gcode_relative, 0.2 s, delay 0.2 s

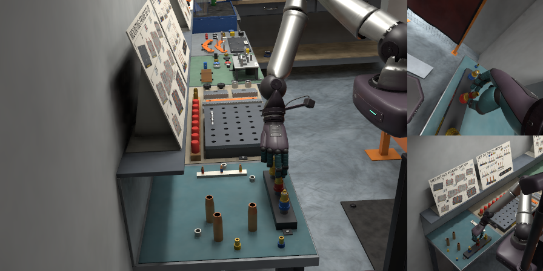R 388 42 108, 0 0 -100, 15 99 0, 23, tips 15 28 124, 24 66 125, 7 66 126, -10 40 66, -22 39 60. Base. Camera 650 1075 753, -5 -89 -45, -100 8 -6

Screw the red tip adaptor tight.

G91 G1 X0.0 Y0.0 Z0.0 A0.0 B0.0 C0.0 S13.2
M100 (thumb) 0.0 -1.6 0.1
M100 (index) 0.0 -1.7 0.1
M100 (middle) 0.0 -2.1 0.6
